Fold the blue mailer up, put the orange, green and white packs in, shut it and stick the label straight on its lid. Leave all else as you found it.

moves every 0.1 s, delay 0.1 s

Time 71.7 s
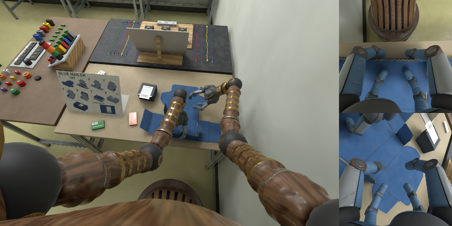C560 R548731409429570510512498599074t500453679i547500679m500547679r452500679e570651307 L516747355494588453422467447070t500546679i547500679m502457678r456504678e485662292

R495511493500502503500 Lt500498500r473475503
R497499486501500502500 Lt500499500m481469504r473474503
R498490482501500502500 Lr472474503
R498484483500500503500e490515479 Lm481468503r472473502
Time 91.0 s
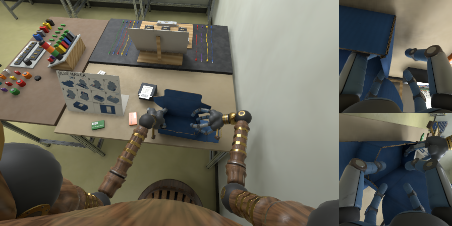C560 R547727366418555517471435571074t500453679i547500679m500547679r452500679e570673257 L486739381516583553432548445074t500547679i543507678m505453679r453500679e437674247

L499489500494499495500i500502500
Rr490492502 L499487500494499495500i501501500m492505498
R498510497 L501487499493498492500i501497500m491505498
Rr491492502 L501489499494498492500i500496500m491504499
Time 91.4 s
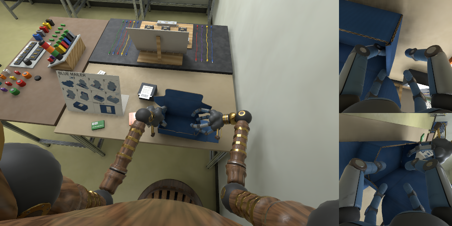C560 R547727366418555517471435571074t500453679i547500679m500547679r452500679e570673257 L487735380523586545437548439071t500547679i546507679m500456678r453500679e439674250

L501494499496499495500i499498500
L501497500i499498500m501497501
Rt500489501r491493501 Li500497500m504495501
Li500496500m505495501
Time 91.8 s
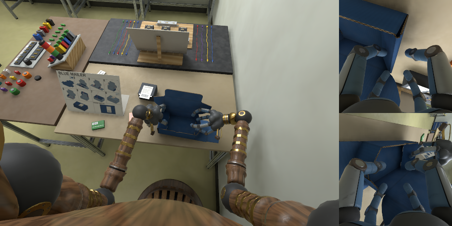C560 R547727366418555517471435570074t500453679i547500679m500547679r452500679e570673257 L487733380527587542440549437072t500547679i546502679m498455678r453500679e440674251

Rr492493501
Li500498500
L501500500
Rt500488503
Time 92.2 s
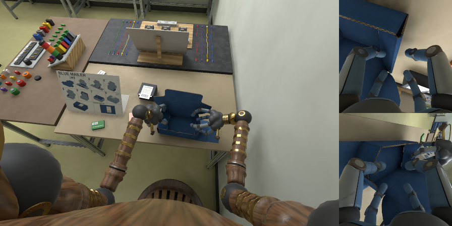C560 R547727366418555517471435570074t500453678i547500679m500547679r452500679e570673257 L487733380527587542440549437074t500547679i546499679m500453679r453500679e440674251

hold
hold
R496510497r492494502 Li501501500
R493510498
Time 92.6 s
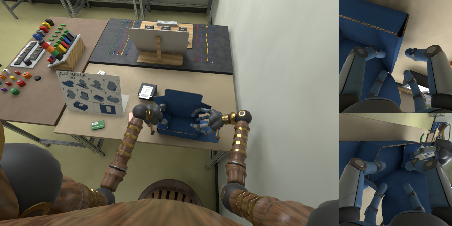C560 R547727366418555517471435570074t500453679i547500679m500547679r453499679e570673257 L488733380527587542440549437074t500547679i546499679m500453679r453500679e440674251

R491510498r492494502
R490510498 L499501500501500500500
L495503499506498501500
Rr490496502 L491505497510497503500
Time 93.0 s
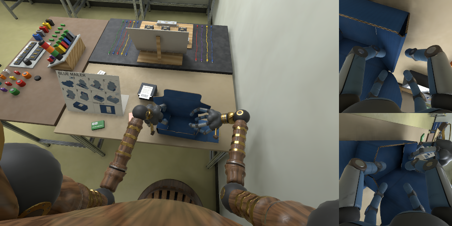C560 R544727367418555517471435570073t500454678i547500679m500547679r455498679e570673257 L487734380526585546440551438074t500547679i548499679m500453679r453500679e438674249

Rt500487503 L490505498514498505500
L492506501516500507500i497504500
Rr490497502 L493505502514500511500i493506499
Rt500486503r489497502 L494502501511499513500i492505499
